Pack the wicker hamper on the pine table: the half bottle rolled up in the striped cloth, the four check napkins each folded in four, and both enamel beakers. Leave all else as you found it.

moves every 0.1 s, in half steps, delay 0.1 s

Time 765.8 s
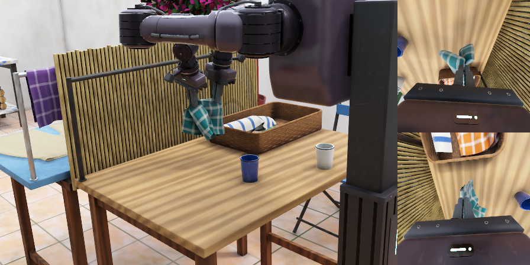C517 R509590641483597515566522428003e590504646 L490589623506594534434478571003e462515529

R512498515502500501500 L512498515503500503500
R522496527505500505500 L522496527505500503500
R528496536507500504500 L528496536505500505500
R531496541507500504500 L531494540508500506500
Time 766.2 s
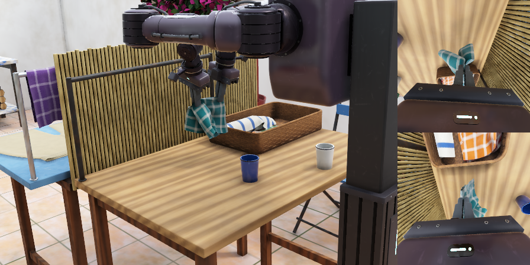C517 R513590646481597517565525429003e594504647 L493588628504593536434475571003e464515533

R531496540507500504500 L531496540507500504500
R529496540507500504500 L531496540507500504500
R529496540507500504500 L531494540508502506500
R531494541508500506500e544498503 L529494540508502506500e526494539
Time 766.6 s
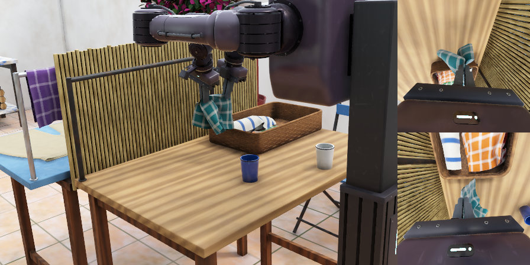C517 R519589656478595522564531430003e604505649 L500588638500591541435469570003e469515541

R531494540508500506500 L531494540507500504500e531492540
R531496540507500504500 L529494540508500506500
R529496542507500504500 L527496542508500506500
R527496542510500506500 L527498542510500506500
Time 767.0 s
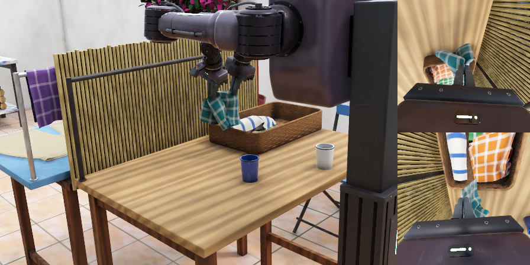C517 R526589665474593527563537432003e614505650 L507587648496589546437462568003e475514549

R526498543510500508500 L527498542510500506500
R524500543510500508500 L524498543510500508500
R522502546510500508500e534506497 L522500544511500510500
R521502548510500508500 L520502546510502508500
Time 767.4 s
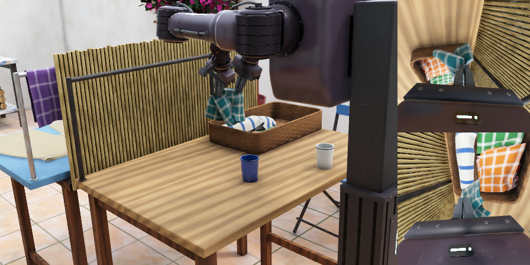C517 R532589676469589534561545435003e624507649 L513587658492585552440454565003e482515556

R519500549511502510500 L518502547510502508500
R518502547513502509500 L520502544513500509500
R518502547513500509500 L520502544513500509500
R516504545513500509500 L516504545513500509500
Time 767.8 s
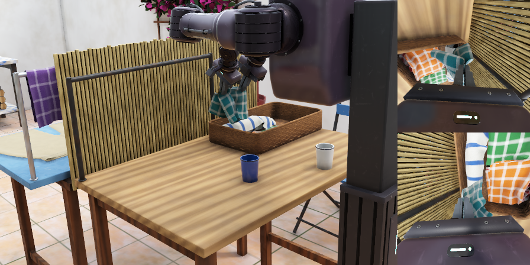C517 R536590687464584541557555439003e631509648 L517588670487580559443445562003e491516563

R514508546513502511500 L512506546513502511500
R508510546513502511500 L507510544515502511500
R505512542513500511500 L504514540515502511500
R502510532513500509500 L500512531513500509500
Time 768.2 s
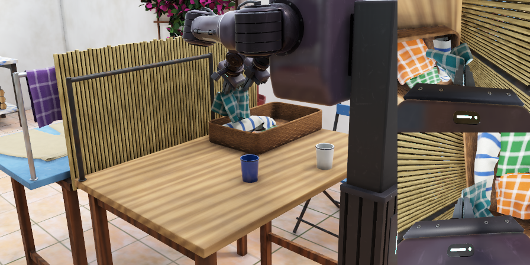C517 R539592698458576549552564444003e637513647 L520590681481572567448435556003e499520567

R501508520510502506500 L499506519510500506500
R500502508 L500502506
hold
hold
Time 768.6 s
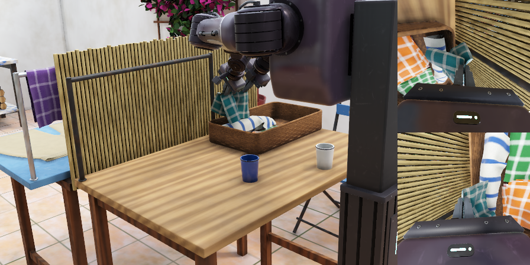C517 R539594703456572553549569447003e638515647 L520592685479568570451431553003e504522569

hold
hold
hold
hold
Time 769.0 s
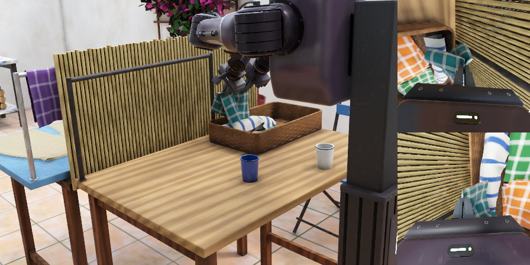C517 R539594703456572553549569447003e638515647 L520592685479568570451431553003e504523569

hold
hold
L499496494
hold
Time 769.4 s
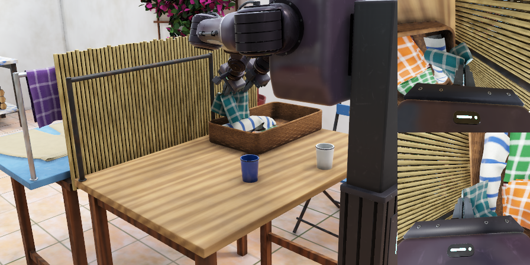C517 R539594703456572553549569447003e638515647 L520592685479568570451431553003e504523569

R499500494 L498500492
R496504491 L495504489
R493508487500500502500 L492510486
R489512482e487502505 L489514482
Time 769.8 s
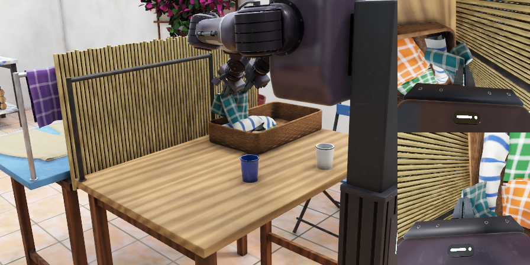C517 R538595702456572553549569447003e638515647 L519593684479568570451431553003e503523569

R491516480e485500504 L490518478e488502495
R491516482 L490518478
R494520483 L493518481
R498522484 L497522482
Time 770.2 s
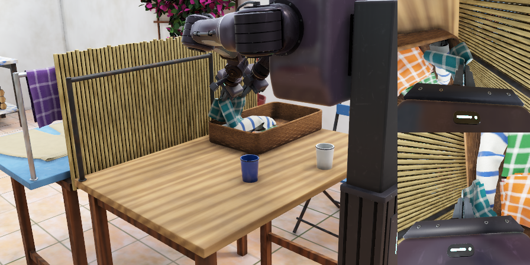C517 R536599698455572553549569447003e635515648 L517597680479568570451430553003e499523567

R502524485 L500524484
R504524484 L504524484
R509522485 L508522483
R511522487500500498500 L511520485498500499500
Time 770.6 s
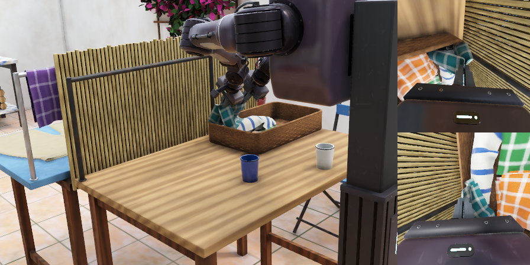C517 R537605695455572553549569447003e635517648 L517603677479568570451431553003e497526566

R515520488497500497500 L515520486495500497500
R519520487495500497500 L519520487497500497500
R521520486495500495500 L519518487497500495500
R521518486497500495500 L521518484495500495500
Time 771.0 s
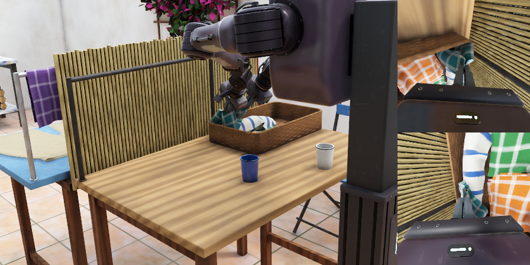C517 R540610693457574551550567445003e636519647 L521608675481570568449433554003e498528566

R521516486495500495500 L519518485495500495500
R521516486492500494500 L521516484494500493500
R523516484492500492500 L522516482492500492500
R523516484492500492500e499496502 L522516482492502492500
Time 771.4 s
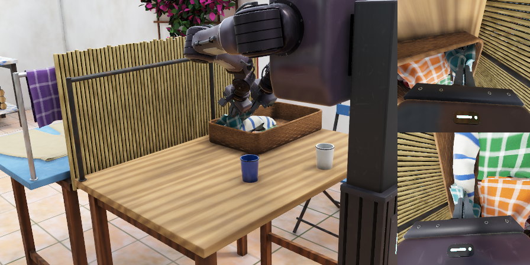C517 R545614690460579547553562442003e637519647 L526612672484574565446438558003e499531566

R522514482490500492500e498496500 L524514481491502490500
R522512482489498490500e498498500 L524512481491500490500
R526514481489498490500e500498502 L524514479489500490500
R525514483489500490500 L524514479489500490500e514504505
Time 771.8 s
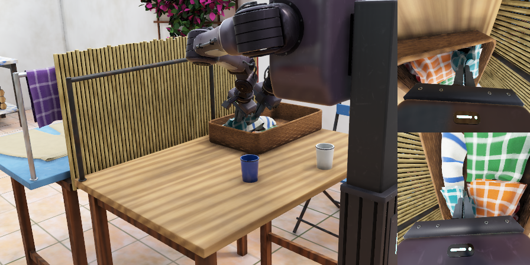C517 R550617687465585540558553438003e638519647 L531616669490580559442447562003e501533566

R524514481489500490500 L524512479491500488500
R524512481489500490500 L522512480491500488500
R524514479489500488500 L521514478489502490500
R521512478489500488500 L521512476489502490500
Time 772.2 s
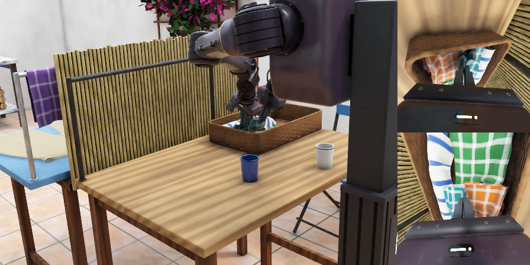C517 R556621683471590533561543434003e638518647 L536619665497585553438457566003e502534567

R521512478489500488500 L521512476489500488500
R521512478489500488500 L521512476487500489500
R521512478489500488500 L521512476487500489500
R521512478489500488500 L521512476489500488500
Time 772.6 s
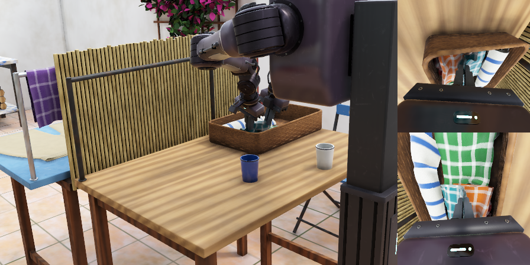C517 R560624679479595524565532431003e637518647 L541622661505589545436469570003e503536567

R518510481491500490500 L517510479492500492500
R512506484494500493500 L512506484494500493500
R508502490497500497500 L508502490
R503500495498500499500
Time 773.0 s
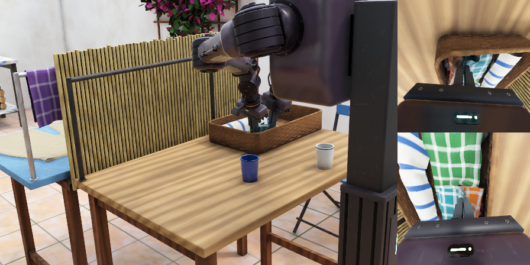C517 R564626676485597519566524429003e635518648 L545625658511591539434477571003e504538567

R501500498
hold
hold
R505500495499500496500 L502502493495500497500
R508504490496502493500 L506506490492500494500
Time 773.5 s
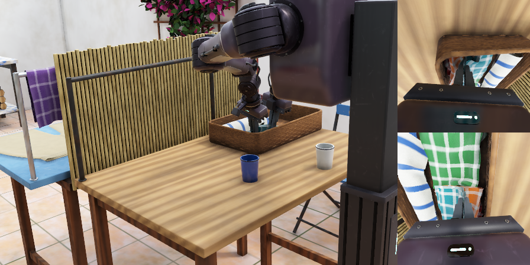C517 R564627675485597518566523429003e635518648 L545625657511591539434477571003e504538567

R508506490494502493500 L508508490492500494500
R508508492494500493500 L508508490495500495500
R506506492495500495500 L506506490495500495500
R504504493497500497510 L502502491497500497506
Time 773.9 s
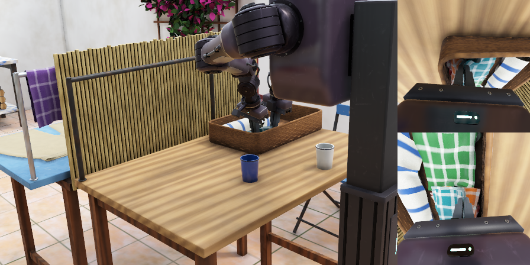C517 R566628674490599514567517427003e633519648 L546627656514593534433484572003e507539567

R503500495498500499507 L500500494
hold
hold
hold
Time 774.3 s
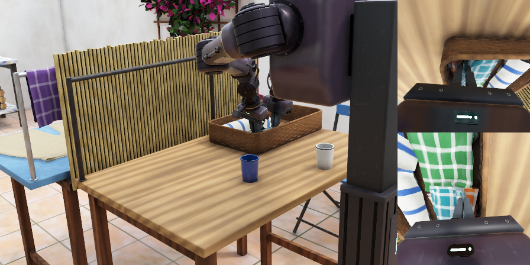C517 R566629673491599511567514427005e632519649 L547628656516593533433486573008e507540567

R500498498502500500497
hold
R499498496500500500505
hold
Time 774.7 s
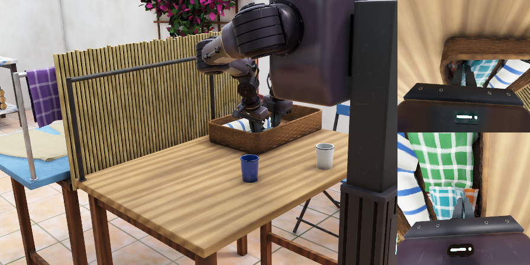C517 R566629673492599512567515427004e632519649 L547628656516593533433486573008e507539567

hold
hold
hold
R500498498500500500510 L501498496500500500510
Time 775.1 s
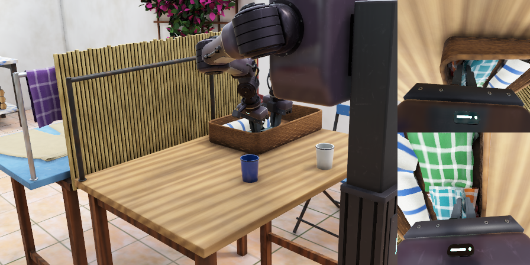C517 R566629673492599512567514427008e632519649 L547628656516593533433486573008e507539567

hold
R501498496
R501498496 L499498496
hold
